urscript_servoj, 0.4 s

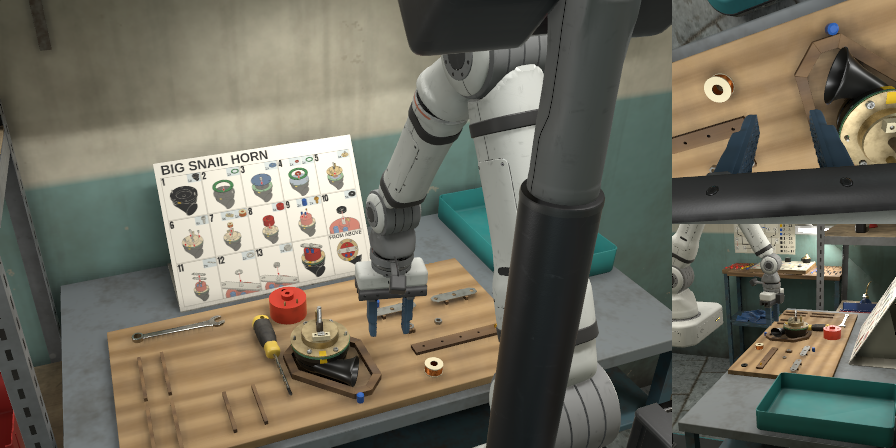R joints -3 20 130 1 30 16, 448 24 972, 0 1 -100, 23 97 0, 45. Torso joints 565. Base. Camera -400 420 1704, 82 -29 -50, -34 -94 -1
servoj([-0.0585, 0.3502, 2.2731, 0.0125, 0.5217, 0.2770])
rq_move(152)
set_torso([0.565])
set_base([0.000, 0.000, 0.0000])

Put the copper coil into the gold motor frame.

servoj([0.1242, 0.3942, 2.3698, -0.0031, 0.3817, 0.1073])
set_base([0.000, 0.000, 0.0001])
